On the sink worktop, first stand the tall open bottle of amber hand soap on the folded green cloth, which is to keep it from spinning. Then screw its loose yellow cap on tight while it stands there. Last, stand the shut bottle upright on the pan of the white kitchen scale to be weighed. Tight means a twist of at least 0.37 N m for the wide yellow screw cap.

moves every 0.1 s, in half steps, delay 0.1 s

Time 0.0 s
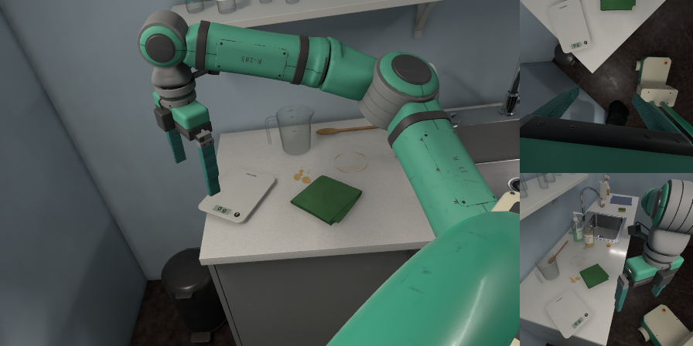C538 R449622405493600501560505420128e545583397

hold
R509502504
R525508510503496500500
R545514519504494498500
R564520528507492497500
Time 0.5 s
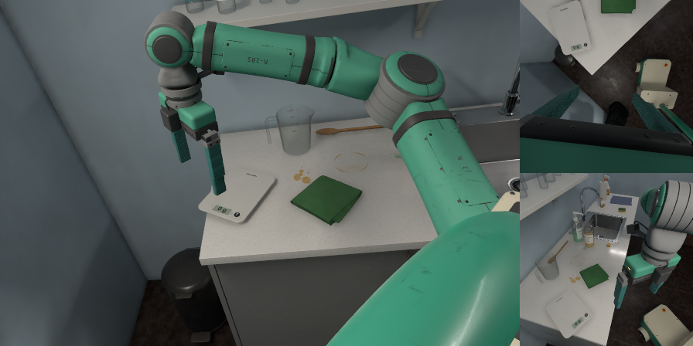C538 R455624408494600503562506422128e550584398

R580526536507488497500
R591530542508486496500
R597532543508486496500
R598530542508486496500
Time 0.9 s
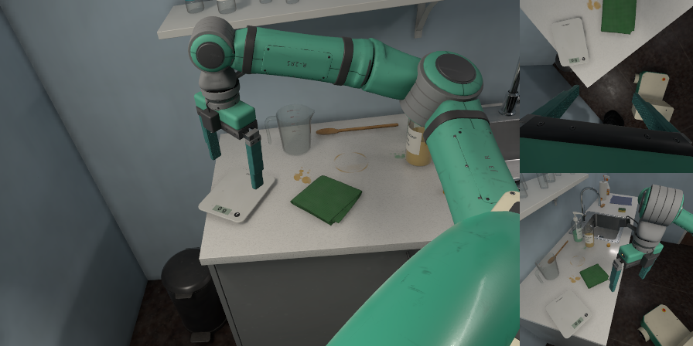C538 R474630416496600508570509429128e569588400

R598532545509486494500
R598532545509486494500
R599530543509488494500e584528488
R598530542509488494500
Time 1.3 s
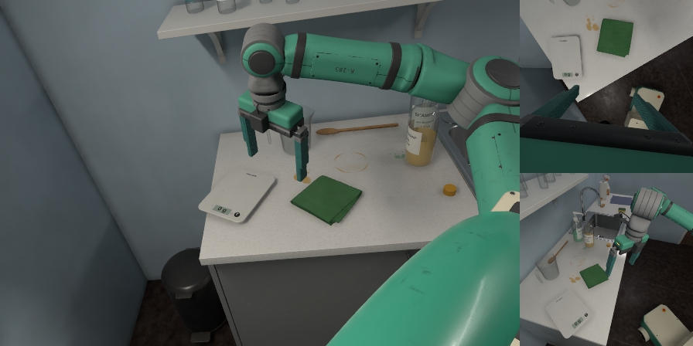C538 R496637426498599515577511437128e589593398

R597532543509486494500
R597532543507486493500e581502469
R597532543507488493500e579488460
R598530542509488494500
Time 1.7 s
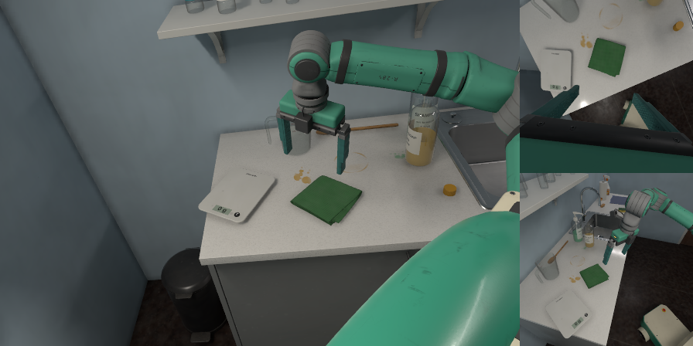C538 R517644436500598521584511446128e607595392

R598530542509486494500
R597530543507486493500
R597532543507488493500
R598532545509488491500
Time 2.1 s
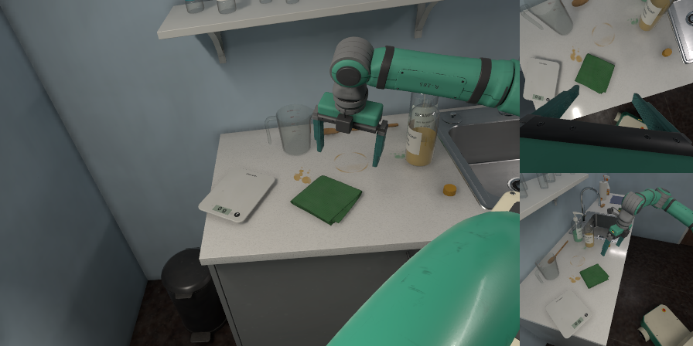C538 R539651446502596527589510456128e623600384

R597530543509488491500
R598530542509488491500
R599532543510488492500e552532461
R597530543510488492500e548534463
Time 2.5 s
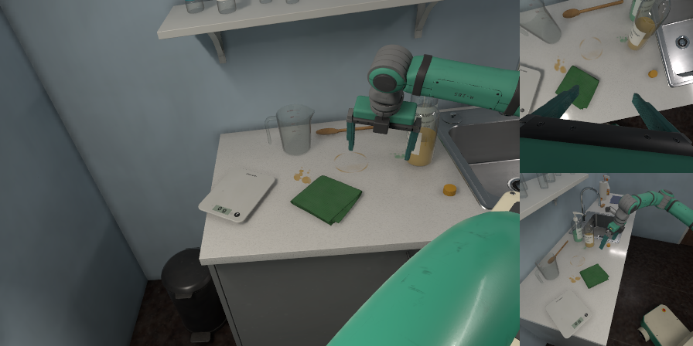C538 R560658456505594534594508466128e635606376

R597532543509488491500
R597530543509486491500
R595532545509488491500
R593534548506490492500
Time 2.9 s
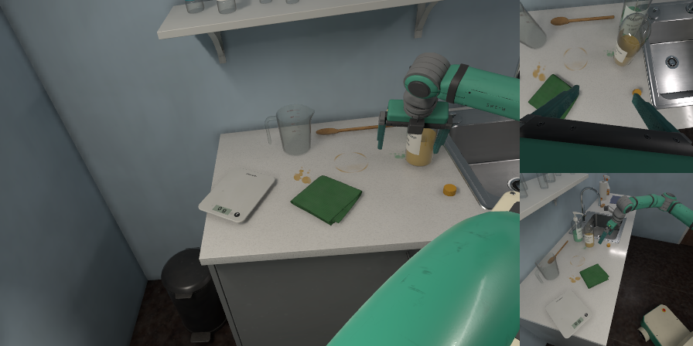C538 R581666466507591540597503476128e644612368

R578532550506490492500
R560532547506492495500
R536526540e499526504
R518520530501500498500
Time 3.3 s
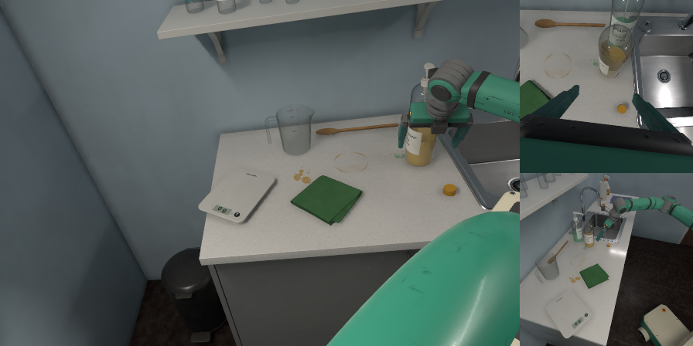C538 R595672476508590543598501482128e646617367

R505514521
R502508511
R501502506
hold
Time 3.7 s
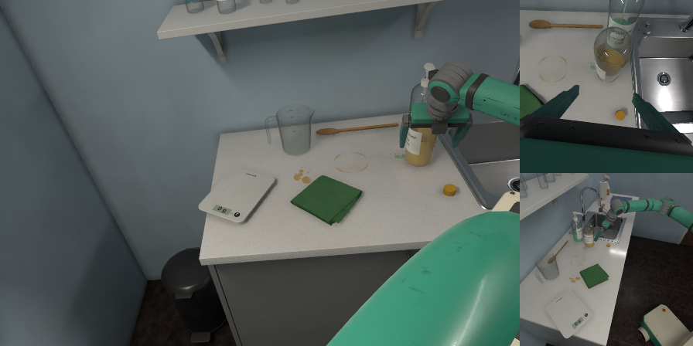C538 R596675479508590543598500481128e644618368

hold
R500500503
R504502512
R504506525
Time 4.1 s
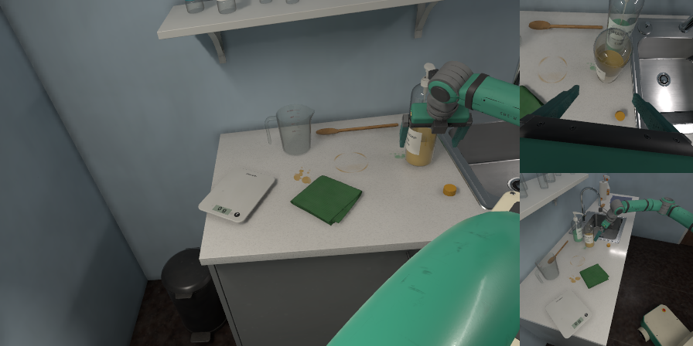C538 R596675480508590543598500481128e644618369

R507508542
R511512557
R514514566
R515514569
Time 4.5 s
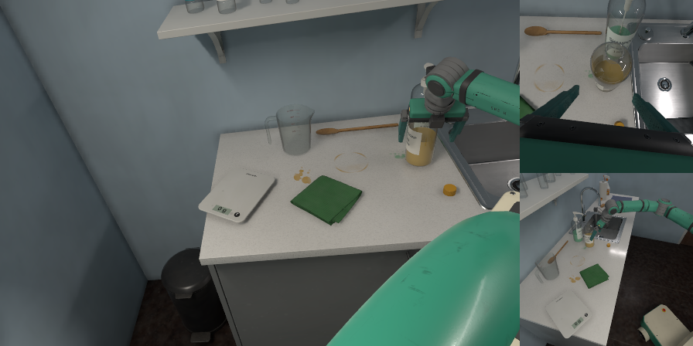C538 R599677492508590543598500482128e637620376

R514514564
R511512557503500500478
R509510543
R506506526
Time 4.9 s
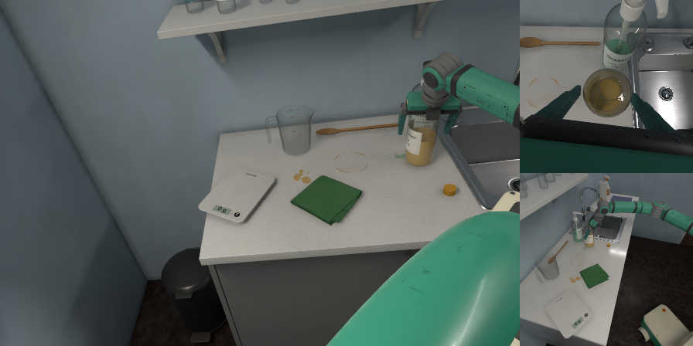C538 R601680504508590543598500482106e629621383

R504502512
hold
hold
R500500500500500500460
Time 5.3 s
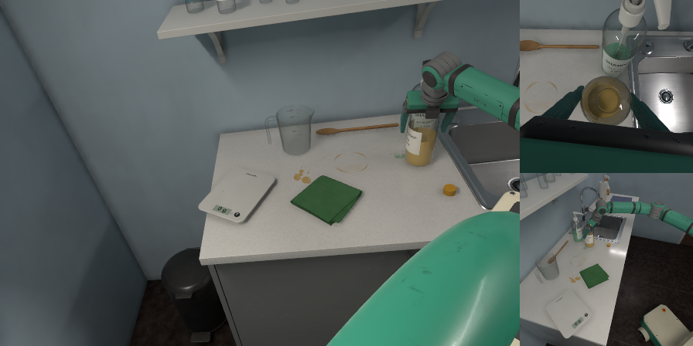C538 R601680506508590544598500482106e628622384

R500500500500500500460
R500498500500500500460
R500500500500500500490
R500500500500500500490
R500500500500500500490
hold
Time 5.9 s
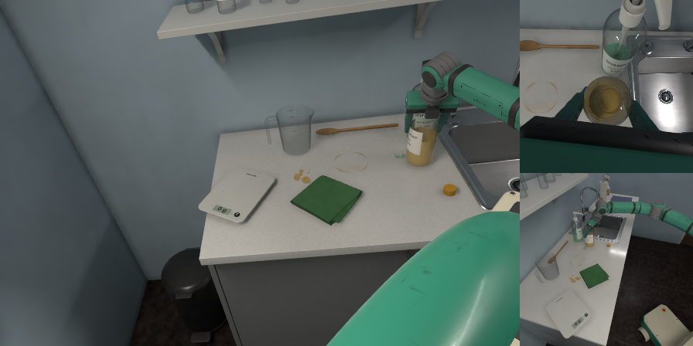C538 R601680506508589544598500482080e628622384

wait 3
R500484500
R497466498
R480446491500498500500
R458442480500494500500e502476497
R430456468500490500500
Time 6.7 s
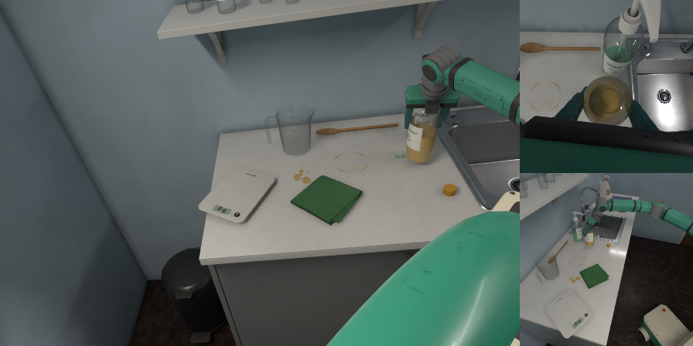C538 R598673504508590544599500483080e628617383

R411480460500486500500
R402494455500484500500
R403496454500484500500
R401496453499486502500
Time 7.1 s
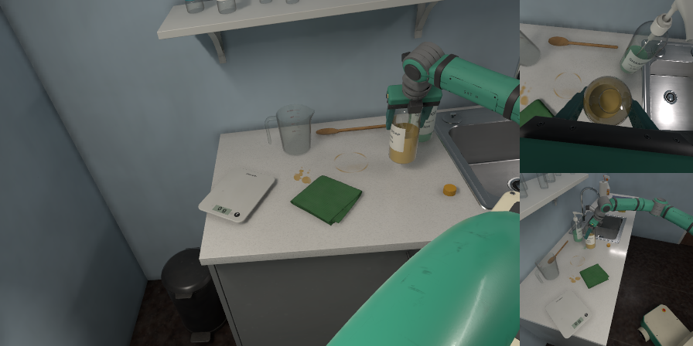C538 R579669495504590544600500493080e629615383

R401496453499486502500
R400498454500484500500e485504511
R400498454500484500500
R400498454499484502500
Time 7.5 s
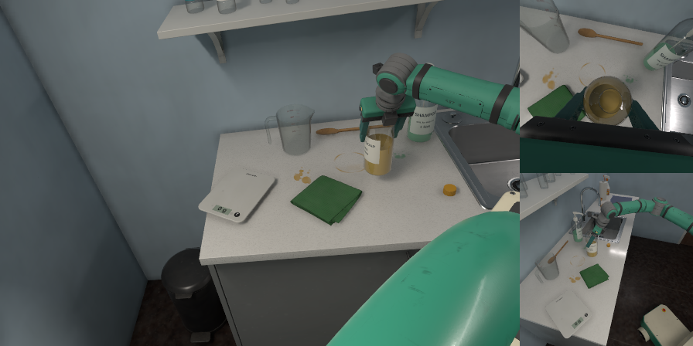C538 R557669485498590544600500504080e625615385

R403494454500486500500
R403496454500486500500
R405498455500486500500
R414504459499486502500e468508521
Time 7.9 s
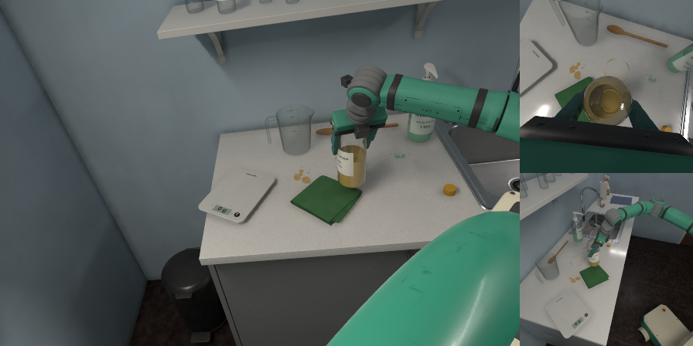C538 R535669474493589544599500515080e619613389

R431510466499488502500
R459518481
R480520491500498500500
R495512497
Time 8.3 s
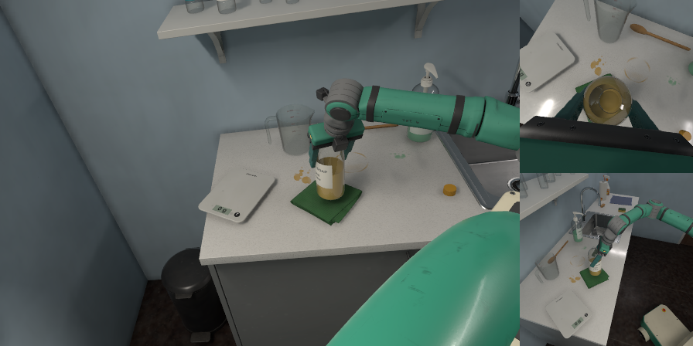C538 R522673469490590543598500522080e615616392

hold
hold
hold
R501498498
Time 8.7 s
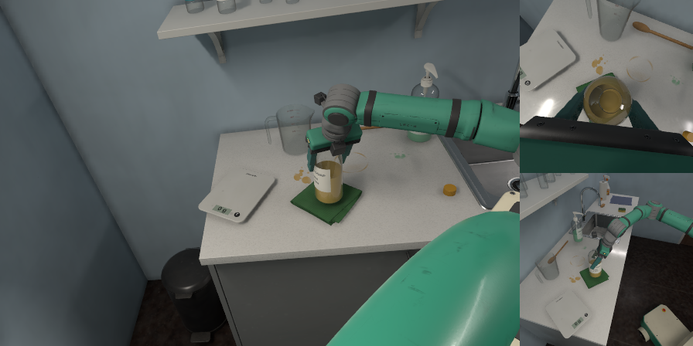C538 R522674468490590543598500522080e615616392

R501502498
R500506500
R500506500
R500506500
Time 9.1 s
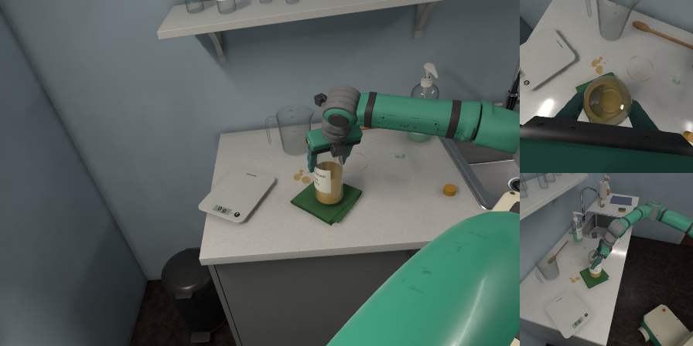C538 R522675468490590543598500522080e615617392

R501508498
R501496498
hold
hold
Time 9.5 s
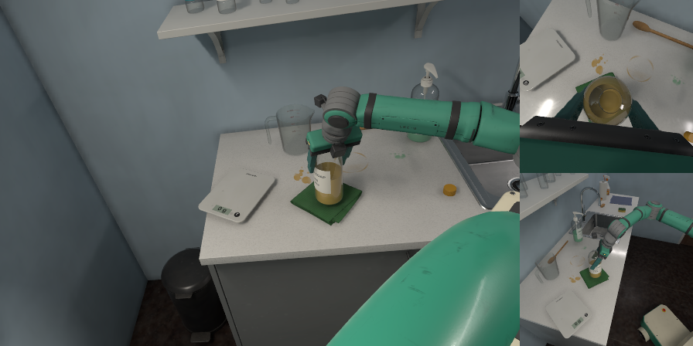C538 R522675468490590543598500522080e615617392

R500498500
hold
hold
R500500500500500500540
R500500500500498500540
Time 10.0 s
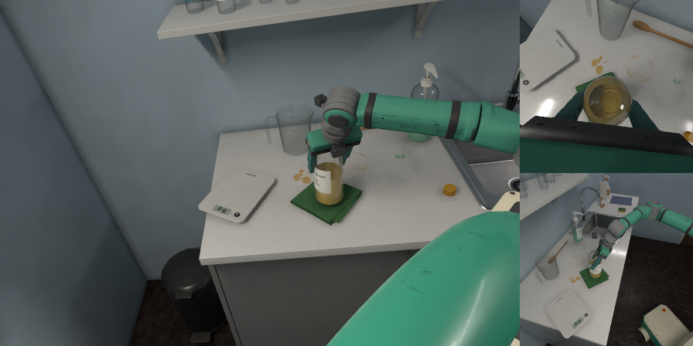C538 R522675468490590543598500522080e615617392

R500500500500498500540
R500500500500500500513
R500500500
hold
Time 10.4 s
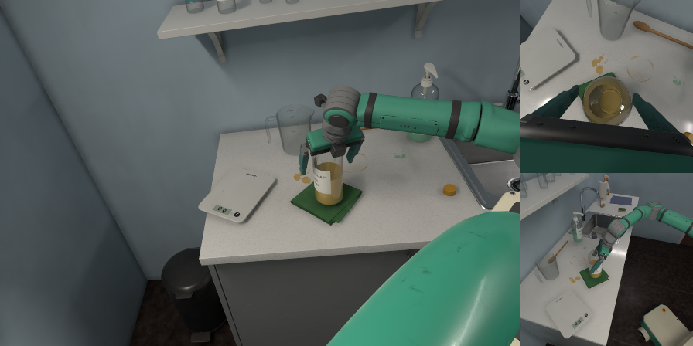C538 R522675468490590543597500523128e615617392

hold
hold
R503496485
R507492466
R513486443
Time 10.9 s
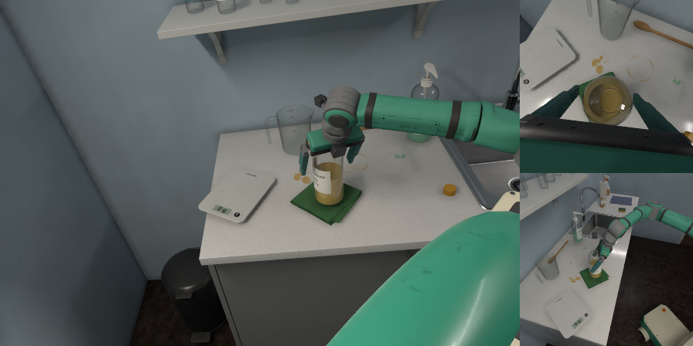C538 R523675466490590543597500522128e617616391

R519482428
R534480416497502500500
R551484421494504501492e556492459
R577498454487508501500e558504455
